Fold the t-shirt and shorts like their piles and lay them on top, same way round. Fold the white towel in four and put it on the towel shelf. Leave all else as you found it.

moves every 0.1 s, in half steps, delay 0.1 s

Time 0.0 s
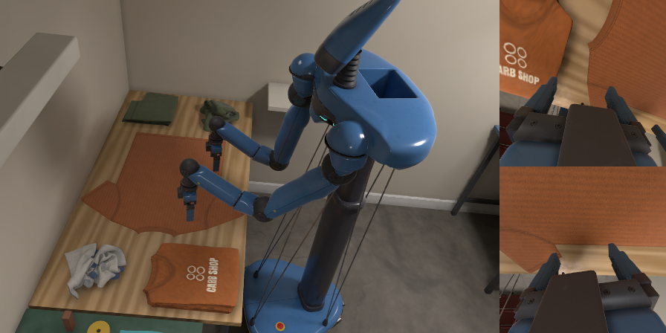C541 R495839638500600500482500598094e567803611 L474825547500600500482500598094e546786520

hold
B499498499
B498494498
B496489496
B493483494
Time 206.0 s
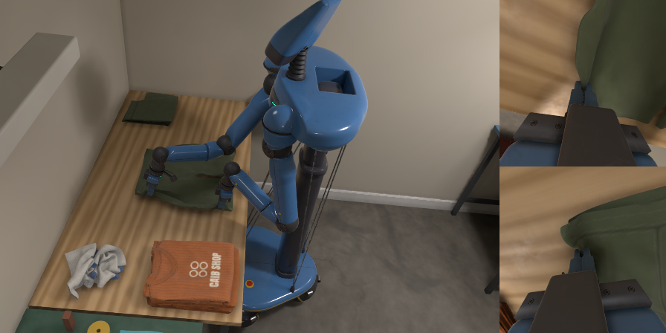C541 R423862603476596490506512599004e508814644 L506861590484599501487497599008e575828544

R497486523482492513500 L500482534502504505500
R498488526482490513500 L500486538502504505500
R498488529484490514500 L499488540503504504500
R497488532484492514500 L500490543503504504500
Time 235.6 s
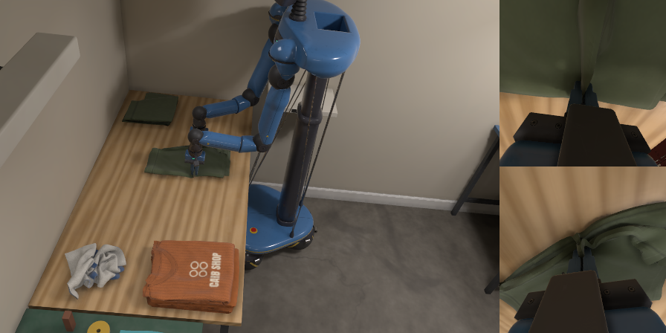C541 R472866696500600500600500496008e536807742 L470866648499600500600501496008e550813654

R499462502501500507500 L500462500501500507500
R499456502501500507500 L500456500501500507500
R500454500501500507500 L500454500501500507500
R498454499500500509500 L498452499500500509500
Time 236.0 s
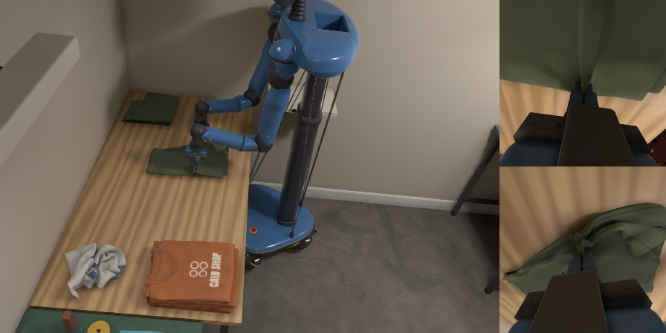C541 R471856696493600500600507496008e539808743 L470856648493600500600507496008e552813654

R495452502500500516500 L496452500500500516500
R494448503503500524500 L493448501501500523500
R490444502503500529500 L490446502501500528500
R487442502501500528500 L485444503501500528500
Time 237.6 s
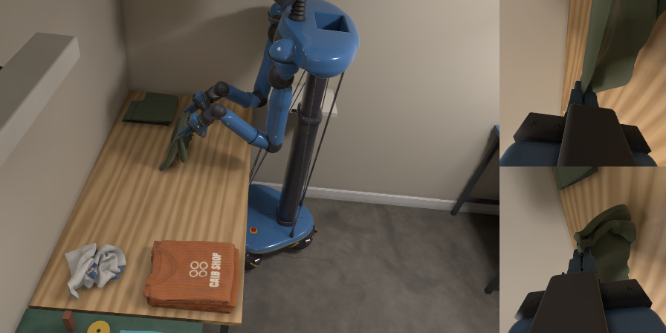C541 R452808702422562503562578498007e549811748 L450808654422562503562578498008e564814655

R463458519500500525500 L464458517500500525500
R463462519500500521500 L460462520500500521500
R460464520501500519500 L457464520500500521500
R456466522501500519500 L457466520500500521500
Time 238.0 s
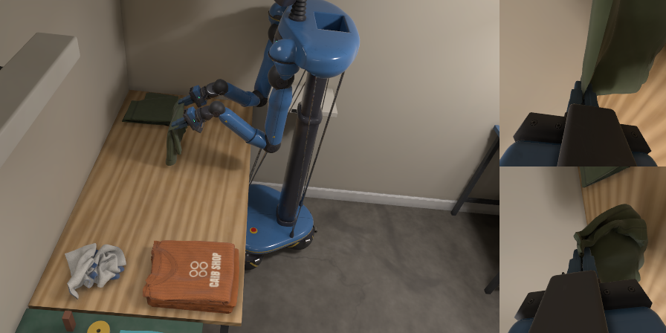C541 R444801706414550503550587498007e548811749 L442800658413550503550587498008e562814655

R457468525500500521500 L458468523501500519500
R456468527500500521500 L458468528501500519500
R455472528501500519500 L456470527501500519500
R458476528500500518500 L457476525500500518500
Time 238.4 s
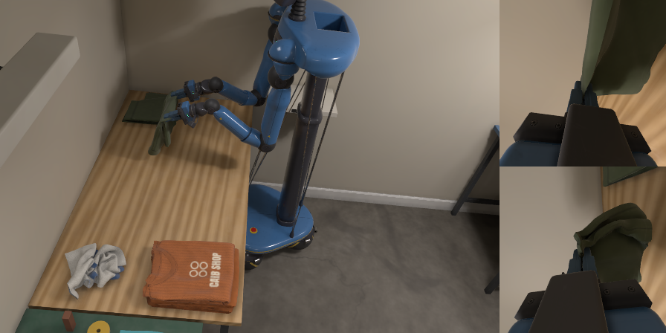C541 R434794711407537504537593499007e546811749 L432794663407537504537593499008e556814655

R475486516501500512500 L474486515501500512500
hold
hold
hold
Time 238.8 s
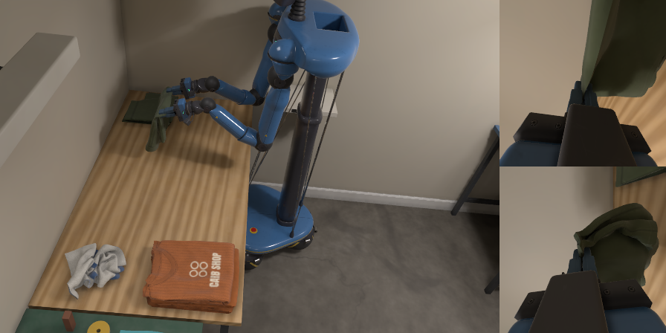C541 R430791714405531504531595499007e545811750 L428791666405531504531595499008e552813656

R502498501
hold
R499498502 L499498502
R499498502
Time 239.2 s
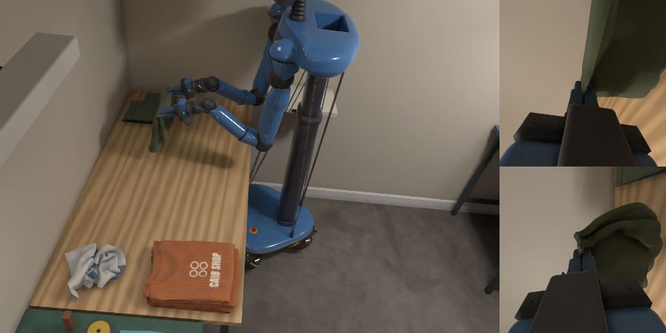C541 R430791714405531504531595499007e545811750 L428791666405531504531595499008e552813656

hold
hold
hold
hold
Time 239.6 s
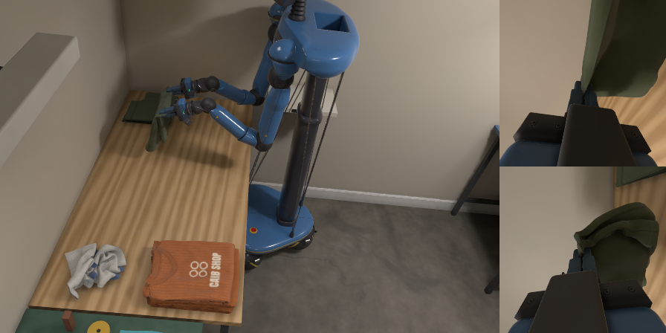C541 R429791714405531504531595499007e545811750 L428791666405531504531595499008e552813656

hold
hold
hold
hold
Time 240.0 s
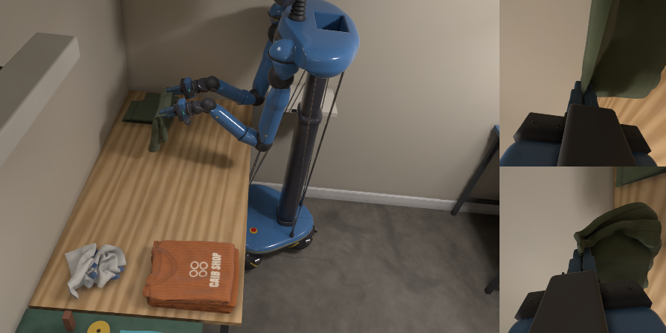C541 R429791714405531504531595499007e545811750 L428791666405531504531595499008e552813656

hold
hold
hold
hold
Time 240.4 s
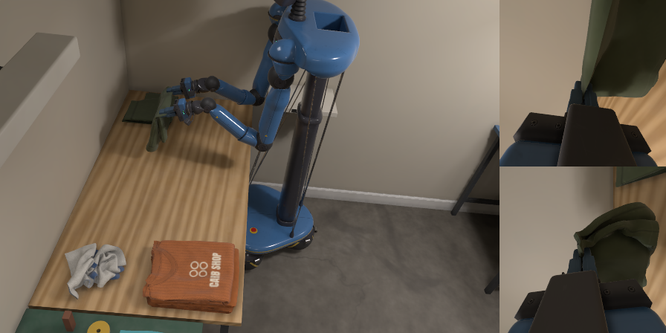C541 R429791714405531504531595499007e545811750 L428791666405531504531595499008e552813656

hold
hold
hold
hold
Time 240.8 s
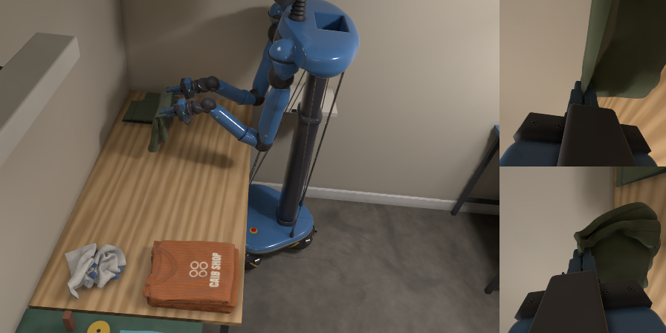C541 R429791714405531504531595499007e545811750 L428791666405531504531595499008e552813656

hold
hold
hold
hold
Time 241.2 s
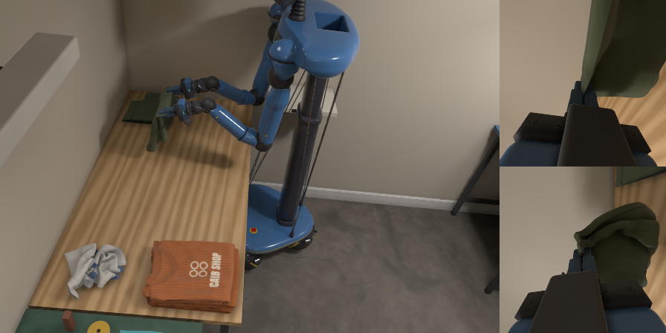C541 R429791714405531504531595499007e545811750 L428791666405531504531595499008e552813656

hold
hold
hold
hold
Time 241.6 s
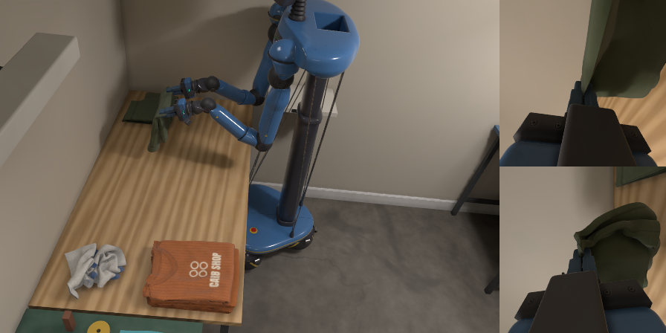C541 R429791714405531504531595499007e545811750 L428791666405531504531595499008e552813656

hold
B502494500
B505483500
B508475500
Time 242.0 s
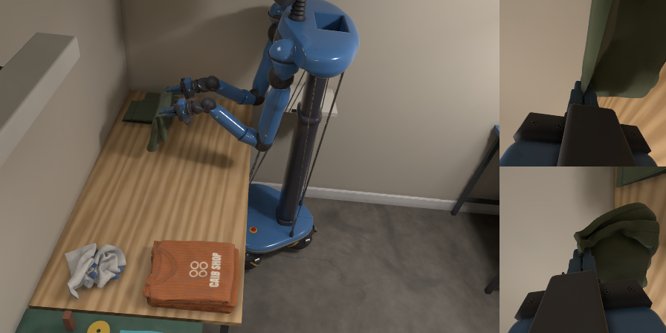C541 R429791715405531504531595499007e545811751 L427791667405531504531595499008e552813657

B507476499
B504487499
L502498496499500502500
hold
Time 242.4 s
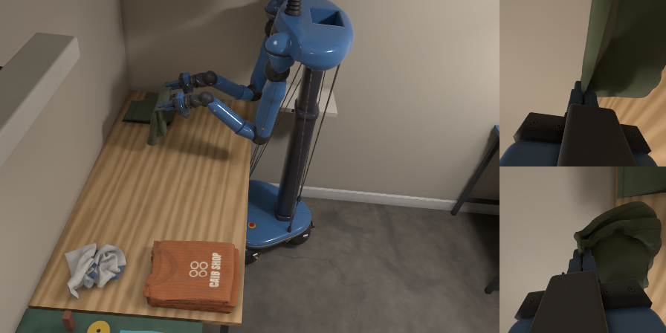C541 R426792727405532503532595498007e542811760 L424791679405532504532595498008e549813666

hold
hold
hold
hold
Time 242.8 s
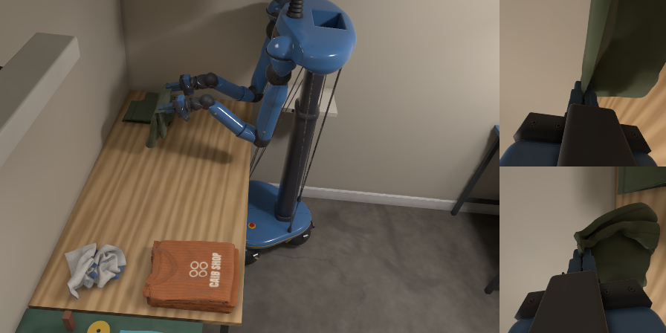C541 R427791723405531504531595499007e542811759 L425791675405531504531595499008e550813665

hold
hold
hold
hold
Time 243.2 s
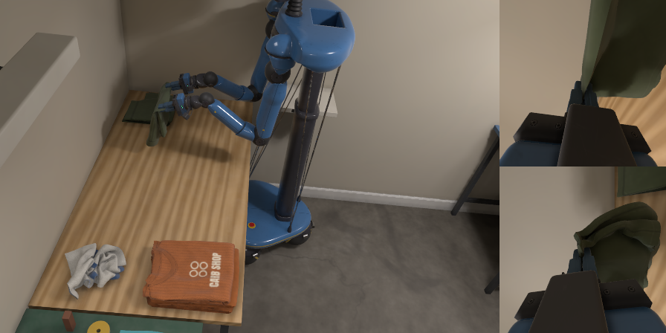C541 R427791724405531504531595499007e542811760 L425791676405531504531595498008e549813666

hold
hold
hold
hold
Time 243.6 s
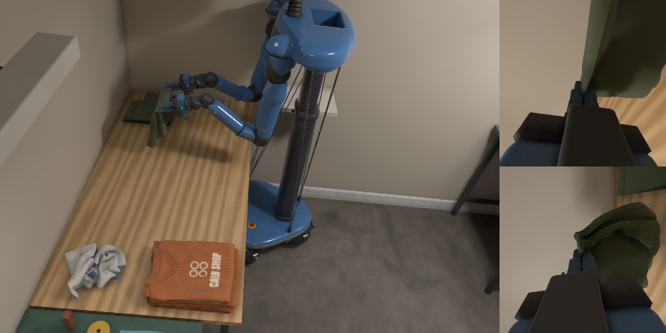C541 R427791724405531504531595499007e542811760 L425791676405531504531595498008e549813665

hold
hold
hold
hold
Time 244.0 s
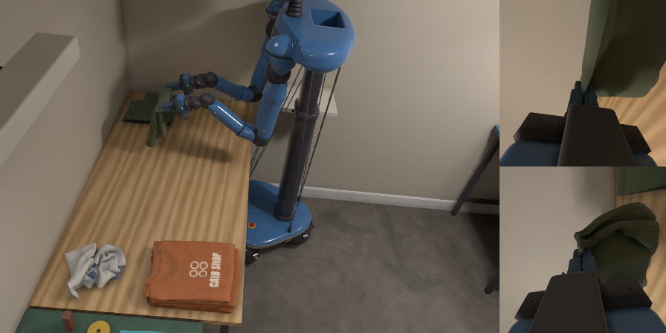C541 R427791724405531504531595499007e542811760 L425791676405531504531595498008e549813665

hold
hold
hold
hold
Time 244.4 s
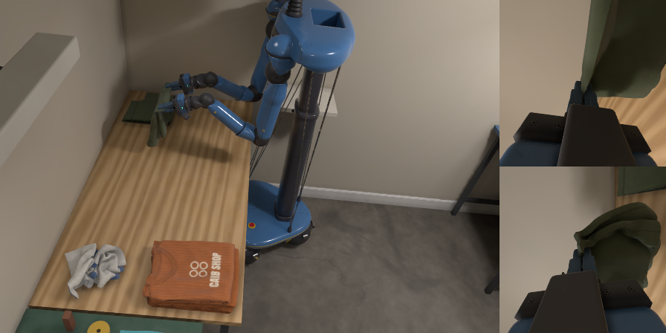C541 R427791724405531504531595499007e542811760 L425791676405531504531595498008e549813665

hold
hold
hold
hold
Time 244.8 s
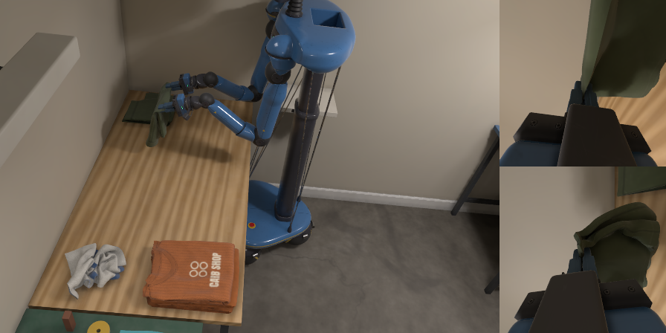C541 R427791724405531504531595499007e542811760 L425791676405531504531595498008e549813665

hold
R495496509 L495496509
R488494518501500503500 L488494518501500503500
R484492526 L484494526
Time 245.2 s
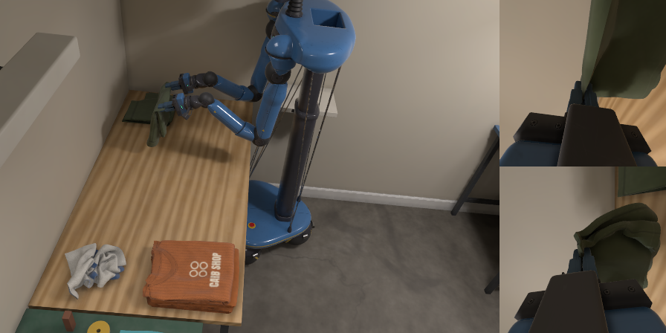C541 R426791726405531504531595499007e542811760 L424791678405530504530595499008e548813666

R482494529 L483496527
R481494531500500504500 L480496530501498503500
R479496534 L479496532
R477496540 L478496538501500503500
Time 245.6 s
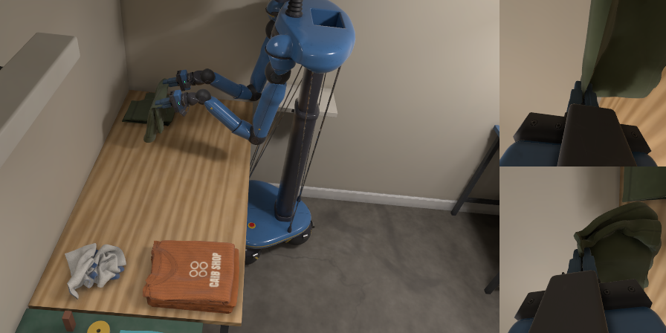C541 R422790732404529504529596499007e541811761 L420790684405530503530595499008e544813667

R472496544501500503500 L474496545500500504500
R469498549 L468498551500500504500
R467498557500502504500 L465498556
R463498562 L463498562501502503500
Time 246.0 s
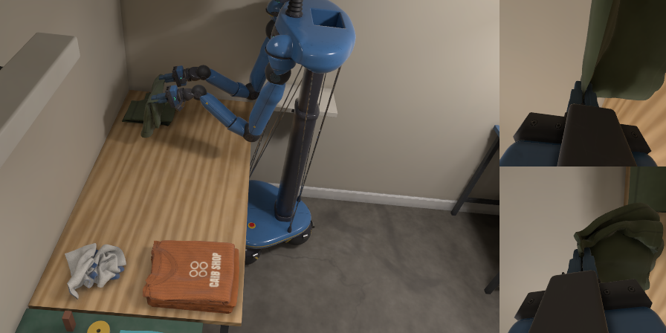C541 R414790744404528504528596499007e538810764 L412790696404528503528596499008e536811672

R461498565 L461498565
R459498569501500503500 L460498567500500504500
R459498569500500504500 L460498567
R459498569 L460498567
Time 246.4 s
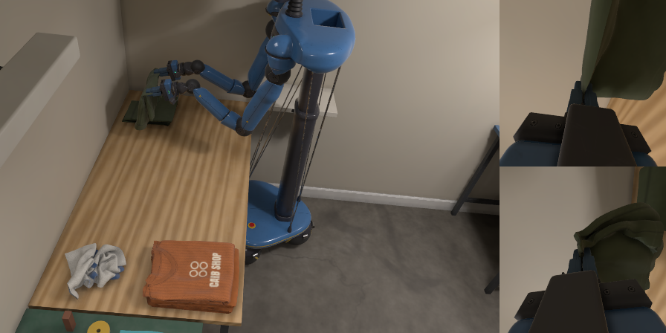C541 R406790757404526504526596500007e534809767 L404790709403526504526597499008e529808677

R460498567501500503500 L460496567501500503500
R462496563500500504500 L460498563
R463498562 L462498559500500504500
R462498559501500503500 L463498557
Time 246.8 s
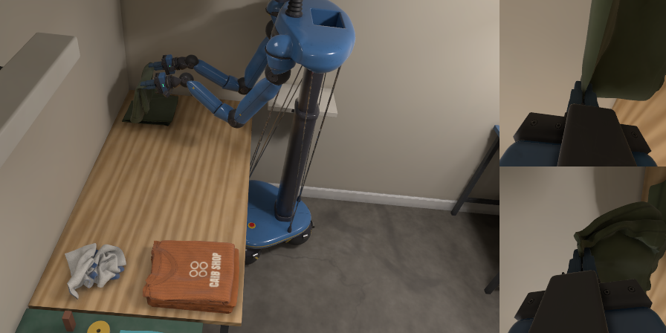C541 R395790773403524504524597499007e526806772 L393790725403524503524597499008e517801687

R461498556 L461498556
R461500556500502504500 L459500555501500503500
R461500556 L460500554
R463500553 L462502550501500503500
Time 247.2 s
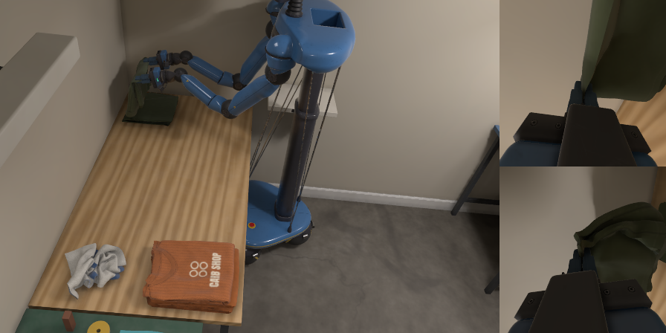C541 R387790785403523504523597499007e521804775 L386790737403523503523597500008e510795693

R465500549501500503500 L464502547
R469502542 L468502539500502504500
R473500533501500503500 L473500533
R479500527 L477502526
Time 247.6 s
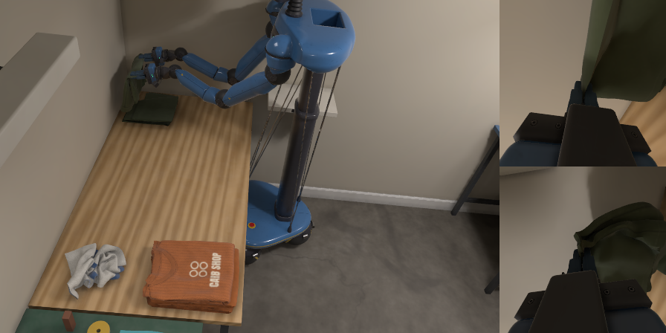C541 R379791795402522504522598500007e514800780 L377791747402521504521598499008e503786700

R483500523499500502500 L481500519
R485500519 L484502517
R486502518 L487502516
R489502512 L489502512
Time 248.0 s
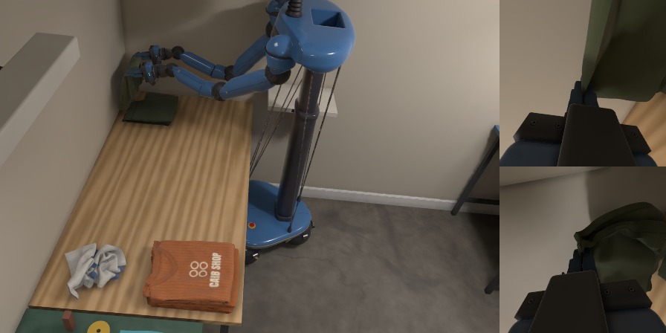C541 R375792800402521504521598499007e510797782 L373792752402521504521598499008e498778705

R494502508 L492502507
hold
hold
hold
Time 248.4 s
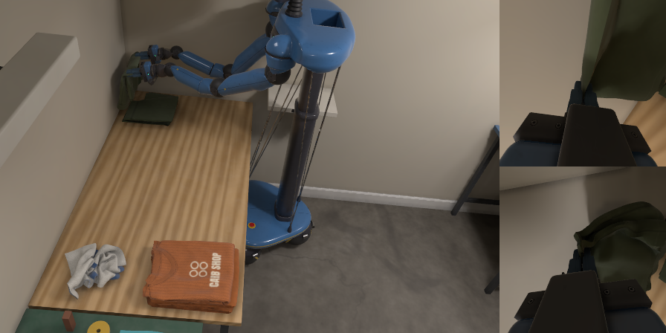C541 R373792801402521504521598499007e508795783 L371792754402521504521598499008e495774707

hold
hold
L502496501
hold
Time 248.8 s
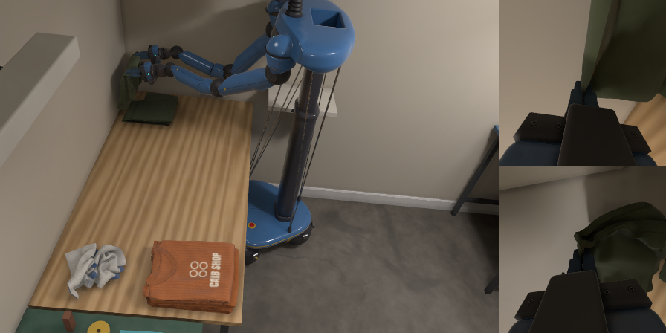C541 R373792801402521504521598499007e508795783 L371792754402521504521598499008e495774706

R502496501
hold
hold
hold
hold
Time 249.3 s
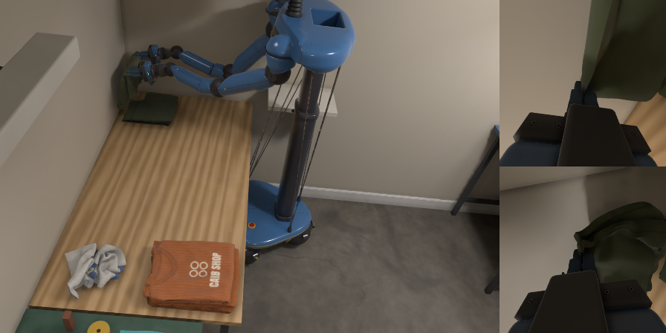C541 R373792801402521504521598499007e508795783 L372792754402521504521598499008e495774707

hold
hold
hold
hold
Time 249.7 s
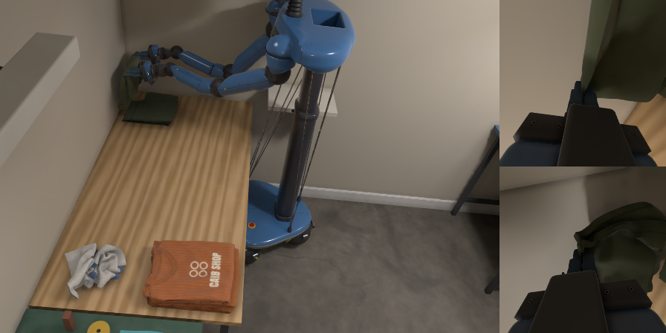C541 R373792801402521504521598499007e508795783 L371792754402521504521598499008e495774707

hold
hold
hold
L501496498
Re497510501 Le500512500
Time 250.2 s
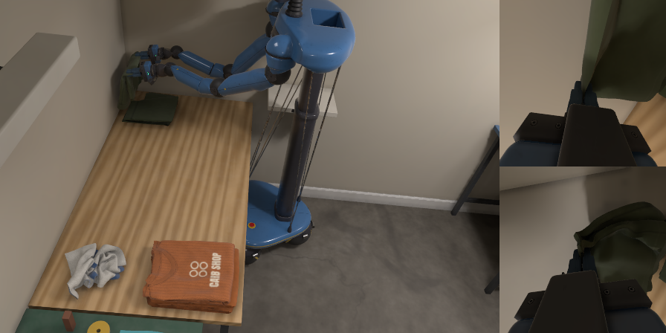C541 R373792801402521504521598499007e508795783 L372792754402521504521598499008e495774707

Re496518500 Le503524499
R500496500e495524502 Le503532499
R500494500e493526501 Le500534500
Re493528501 Le500534500
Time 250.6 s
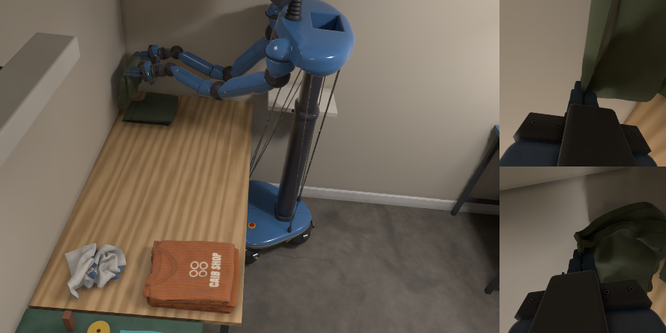C541 R373792801402521504521598499007e507800784 L371792754402521504521598499008e495780706

Re495526502 Le499528502
R503498499e495520502 Le499522502
Re497512501 L503498499
hold
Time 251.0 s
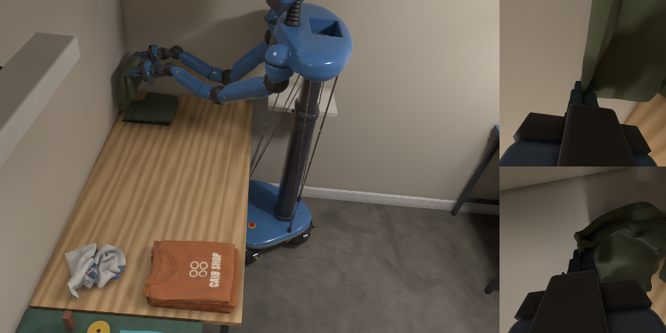C541 R373792801402521504521598499007e506804784 L371792754402521504521598499008e495785707

hold
hold
hold
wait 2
R489502503501500503500 L490502502501498503500
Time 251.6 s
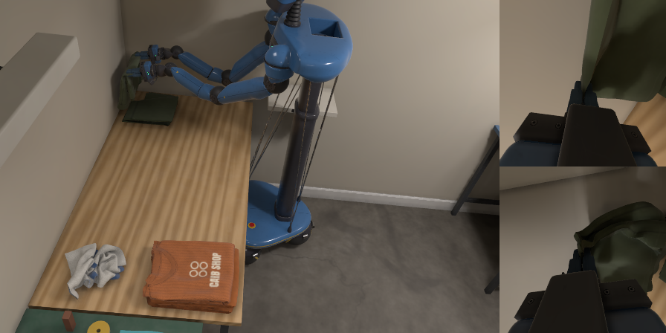C541 R373792801402521504521598499007e506804784 L372792754402521504521598499008e495785706

R478508507500500504500 L478506504
R476512507500500504500 L475510505498500504500
R481516506 L480514503498500504500
R488518505500502504500 L488518501500500504500
